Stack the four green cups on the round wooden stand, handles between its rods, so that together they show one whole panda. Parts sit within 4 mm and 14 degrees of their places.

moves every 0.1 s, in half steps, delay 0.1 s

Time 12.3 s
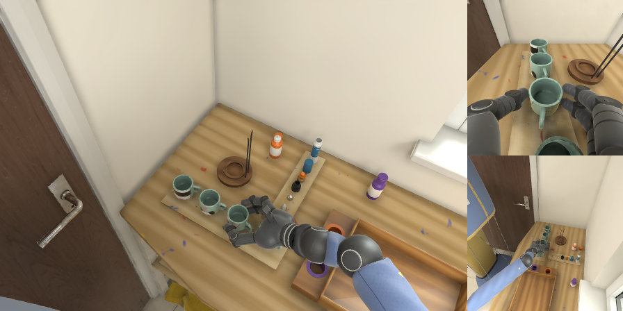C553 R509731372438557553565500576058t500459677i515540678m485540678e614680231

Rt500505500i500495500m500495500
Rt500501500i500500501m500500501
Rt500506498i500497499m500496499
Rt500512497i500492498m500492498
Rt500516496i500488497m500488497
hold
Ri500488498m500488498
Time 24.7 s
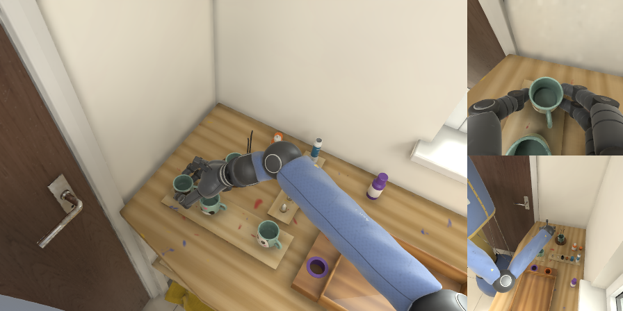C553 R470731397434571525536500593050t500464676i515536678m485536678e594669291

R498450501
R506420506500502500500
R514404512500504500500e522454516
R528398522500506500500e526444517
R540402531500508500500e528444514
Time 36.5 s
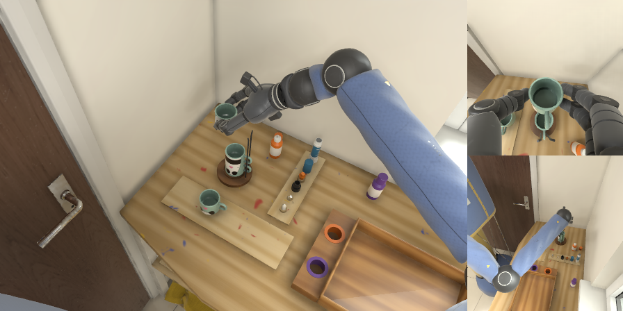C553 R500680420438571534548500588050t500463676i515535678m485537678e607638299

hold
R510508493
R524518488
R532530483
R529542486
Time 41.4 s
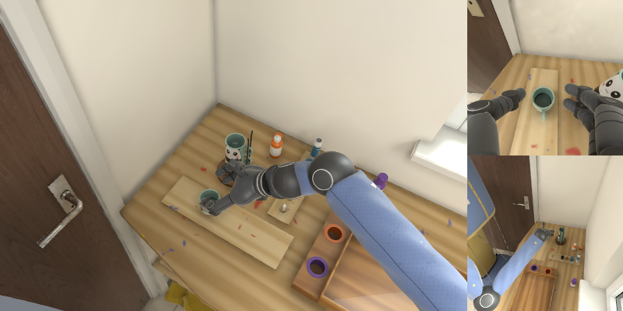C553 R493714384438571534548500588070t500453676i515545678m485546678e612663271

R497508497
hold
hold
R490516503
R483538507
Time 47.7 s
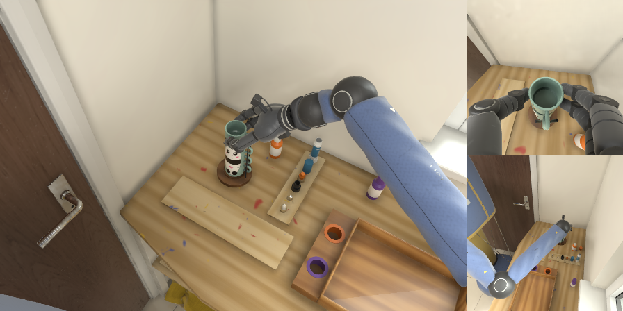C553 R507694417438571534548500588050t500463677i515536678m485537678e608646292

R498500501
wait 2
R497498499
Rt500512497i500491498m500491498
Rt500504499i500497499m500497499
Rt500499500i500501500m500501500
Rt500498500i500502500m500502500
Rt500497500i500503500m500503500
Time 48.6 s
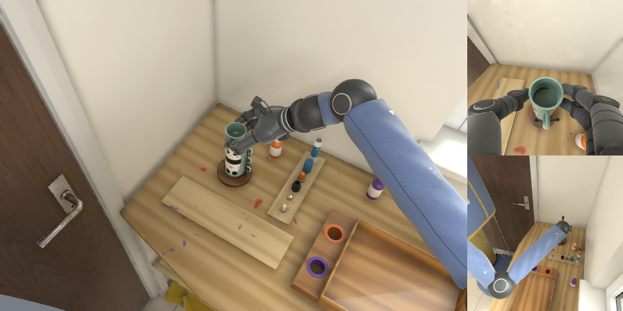C553 R507695417438571534548500588054t500461677i515537678m485538678e608647292

Rt500496500i500504500m500504500
Rt500491500i500508500m500508500
Rt500493500m500506500
hold
hold
hold
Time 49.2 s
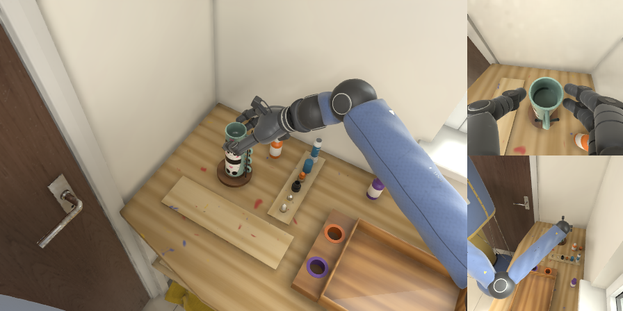C553 R507695417438571534548500588070t500453677i515545678m485546678e608647292

hold
R497480499
R501458497e510472505
R508436493
R515426489
R529424480
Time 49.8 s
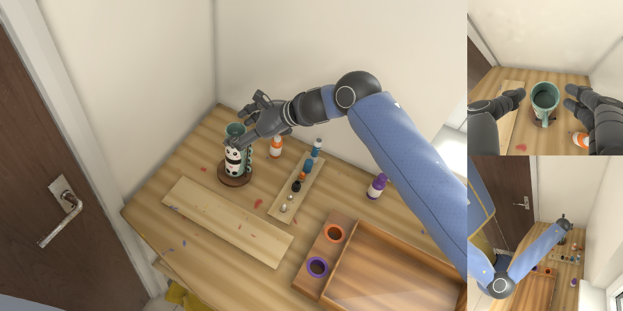C553 R508688416438571534548499588070t500453677i515546678m485546678e610642292

R544428473
R555438468
R557446469
R544462475
R529474484
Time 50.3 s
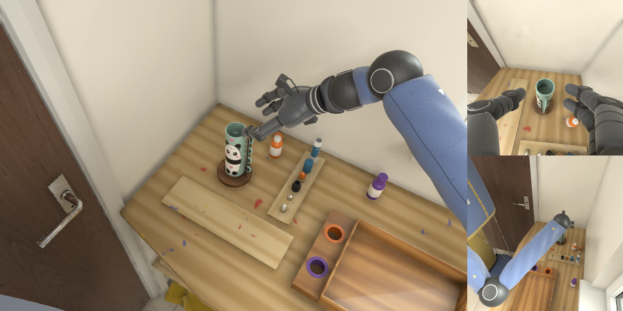C553 R520671409438571535548499588070t500453677i515546678m485546678e619634286

R512486492
hold
hold
R497498499
R497498499
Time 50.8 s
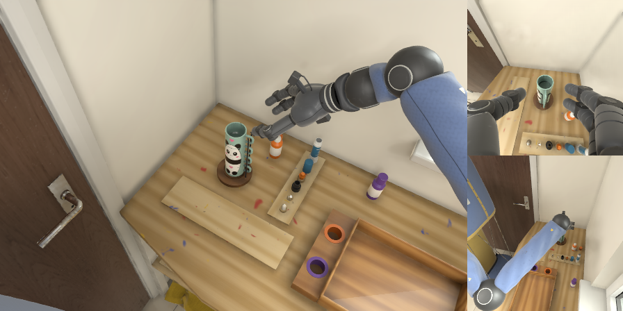C553 R524668407438571534548500588070t500453677i515546678m485546678e621632283

hold
hold
hold
hold
hold
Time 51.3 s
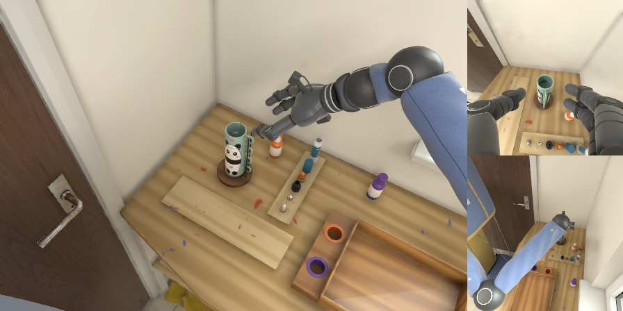C553 R525668407438571534548500588070t500453677i515546678m485546678e621632283

hold
hold
hold
hold
hold
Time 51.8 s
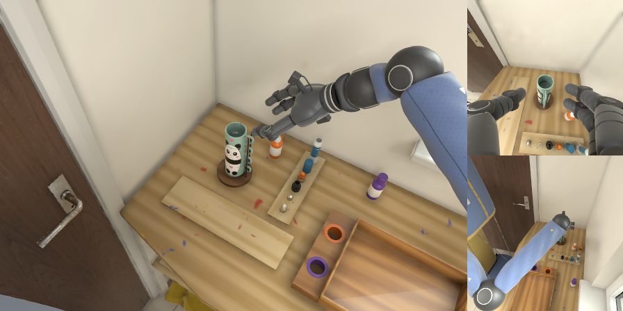C553 R525668407438571534548500588070t500453677i515546678m485546678e621632283

done
